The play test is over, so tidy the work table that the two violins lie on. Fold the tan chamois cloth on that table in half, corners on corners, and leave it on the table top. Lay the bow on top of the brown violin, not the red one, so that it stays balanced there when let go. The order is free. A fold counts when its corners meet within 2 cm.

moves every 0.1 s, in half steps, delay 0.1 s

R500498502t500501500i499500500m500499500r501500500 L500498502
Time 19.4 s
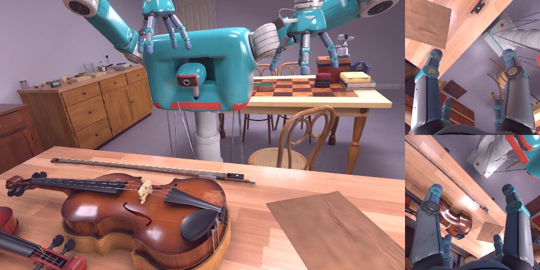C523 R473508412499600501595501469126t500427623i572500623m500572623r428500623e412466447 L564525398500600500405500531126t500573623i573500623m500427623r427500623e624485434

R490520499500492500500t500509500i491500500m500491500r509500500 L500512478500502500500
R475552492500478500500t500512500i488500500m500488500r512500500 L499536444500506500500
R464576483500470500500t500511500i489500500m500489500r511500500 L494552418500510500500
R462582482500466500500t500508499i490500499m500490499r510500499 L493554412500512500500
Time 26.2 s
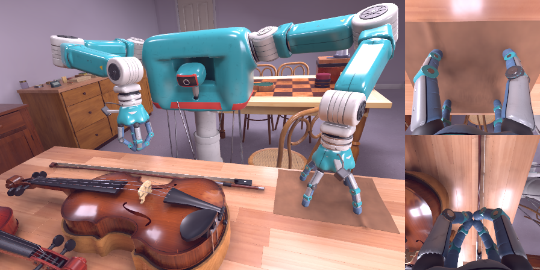C523 R449571390497600491589507545005t500491619i511500618m500509618r494500619e393505439 L571595360500600500411501455126t500573623i572500623m500427623r427500623e611507409

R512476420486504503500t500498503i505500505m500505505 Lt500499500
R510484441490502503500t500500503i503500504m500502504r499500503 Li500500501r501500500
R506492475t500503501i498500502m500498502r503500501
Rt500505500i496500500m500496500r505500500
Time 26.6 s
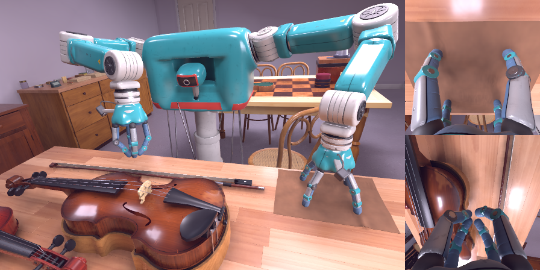C523 R451568376495599484590512543010t500490623i515500623m500513623r491500623e403503435 L571595360501600500411501455126t500572623i573500623m500427623r427500623e611508409

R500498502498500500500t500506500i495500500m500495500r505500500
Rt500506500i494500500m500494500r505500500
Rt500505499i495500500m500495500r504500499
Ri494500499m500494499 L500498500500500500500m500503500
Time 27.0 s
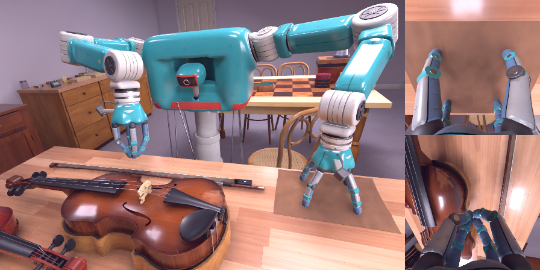C523 R451568376495598483590512543002t500493625i510500624m500509624r493500625e403503435 L571595360501600500411501455126t500572623i573500623m500427623r427500623e611508409

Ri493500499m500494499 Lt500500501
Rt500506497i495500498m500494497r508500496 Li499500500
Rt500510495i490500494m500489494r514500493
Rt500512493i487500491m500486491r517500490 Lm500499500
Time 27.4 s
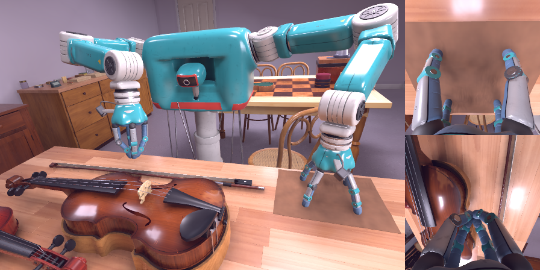C523 R451568376495598483590512543000t500494625i508500624m500507625r493500625e403503435 L571595360501600500411501455126t500573624i572500624m500429623r427500623e611507409

Rt500507496i494500496m500493496r509500495 Lt500500499
R501500506502500500500t500504497i497500498m500496497r506500496
R502506520508498497500t500491500i509500500m500508500r493500499 Li500500499
R503512534512496497500t500475500i524500501m500525500r475500500
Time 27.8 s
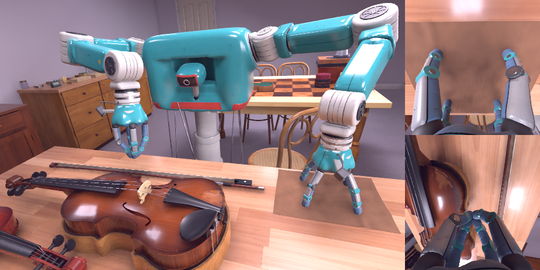C523 R451568377495599484590512543000t500494624i508500623m500507624r493500625e403503435 L571595360501600500411501455126t500573623i572500623m500428623r427500623e611507409

R504516538514494497500t500470500i531500500m500532500r471500499
R504518538514494497500t500478499r472500499 Lm500499500
R501518536514494497500t500486498m500516499 L502498502
R501518534512496497500
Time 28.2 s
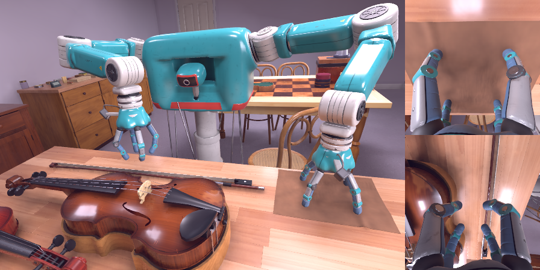C523 R451572385498600494588505548057t500465624i536500624m500536624r466500624e400506436 L571595360501600500411501455126t500573623i572500623m500427623r427500623e611508409

R503520530510498497500
R505520526506498497500r499500500
R502522522
R502524520 L500498502
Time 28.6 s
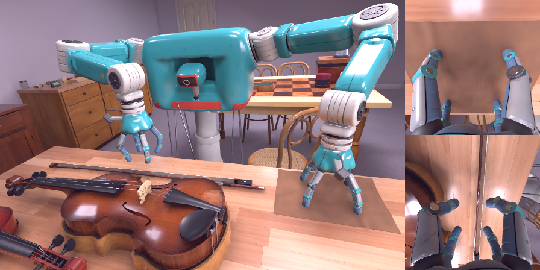C523 R452577390500600500587500549066t500460623i540500623m500540623r460500623e398509437 L571595360501600500411501455126t500573623i572500623m500427623r427500623e611508409

R502524518
R502524516 Lm500501500
R502524518e498506500
R502520516 Li500500501m500501501
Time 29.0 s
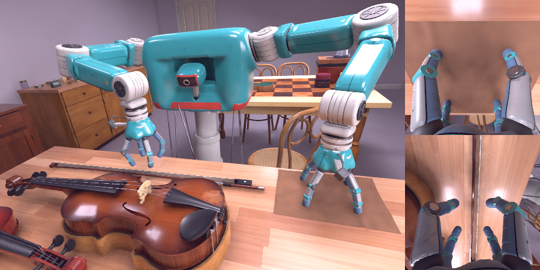C523 R452582394500600500587500549066t500460623i540500623m500540623r460500623e396512437 L571595360501600500411501455126t500573623i572500623m500427623r427500623e611508409

R501510508
hold
Lm500501500
hold
